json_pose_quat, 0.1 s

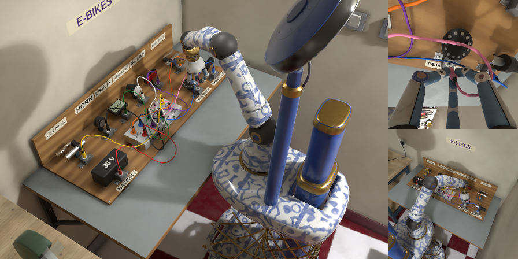R 497 -242 84, -4 -20 -98, -17 -96 20, 9, tips 0 -15 145, 10 5 145, -10 5 145. Base. Camera -342 1078 1387, 38 -58 -72, -84 -54 -1
{"arm": {"position": [0.497, -0.242, 0.084], "rotation": [0.102, 0.991, -0.086, -0.011], "gripper": 0.009, "thumb": [0.000, -0.015, 0.145], "index": [0.010, 0.005, 0.145], "middle": [-0.010, 0.005, 0.145]}, "base": [0.000, 0.000, 0.000]}

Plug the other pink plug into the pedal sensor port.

{"arm": {"position": [0.497, -0.242, 0.083], "rotation": [0.103, 0.991, -0.086, -0.008], "gripper": 0.000, "thumb": [0.000, -0.001, 0.138], "index": [-0.009, -0.005, 0.133], "middle": [0.009, -0.005, 0.132]}}
